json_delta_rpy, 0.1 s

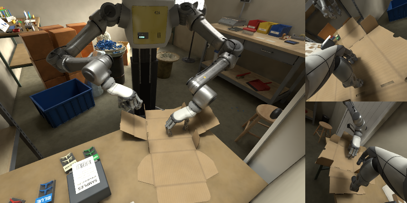R 583 -176 141, 7 15 -99, 42 89 17, 26, tips 15 21 122, 17 81 123, 7 47 80, -11 44 72. L 642 52 18, 7 -1 -100, 0 100 -1, 66, tips 12 -11 134, 25 -95 135, 6 -92 135, -11 -93 131. Base. Camera 1121 -200 618, -76 18 -63, 20 98 3

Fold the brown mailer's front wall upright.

{"right": {"grip": 0.32, "thumb": {"thumb_x": -1.6, "thumb_y": -5.4, "thumb_z": 4.4}, "index": {"index_x": 1.1, "index_y": 7.0, "index_z": 5.0}, "middle": {"middle_x": -0.5, "middle_y": 1.0, "middle_z": 10.5}, "ring": {"ring_x": 0.0, "ring_y": -1.0, "ring_z": 7.2}}, "left": {"grip": 0.62}}
